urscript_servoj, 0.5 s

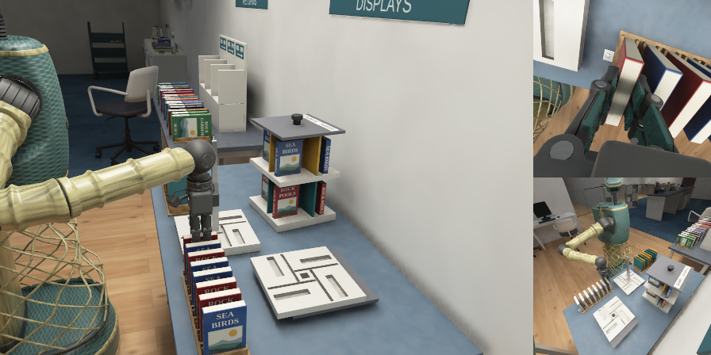R joints 145 102 36 115 -99 -94 24, 512 -621 138, 0 0 -100, -10 -100 0, 20. Torso joints 602. Base. Camera 275 -1562 725, 38 84 -39, 92 -40 4
servoj([2.5263, 1.7718, 0.6206, 2.0153, -1.7249, -1.6401, 0.4179])
rq_move(210)
set_torso([0.602])
set_base([0.000, 0.000, 0.0000])

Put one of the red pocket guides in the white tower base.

servoj([2.5488, 1.6887, 0.6755, 2.0090, -1.6259, -1.6833, 0.2605])
rq_move(255)
set_base([0.000, 0.000, -0.0003])
